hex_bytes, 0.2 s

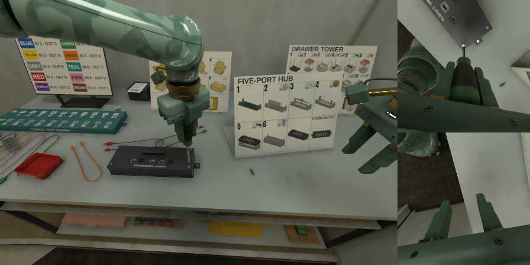R 327 246 190, 0 100 0, 6 0 100, 39. L -32 276 294, 0 100 0, 80 0 60, 29. Base. Camera 475, 0 68 74, 100 0 0

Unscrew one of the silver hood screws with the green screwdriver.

800800800800800800A427FE80380580E811D71D3D800800800
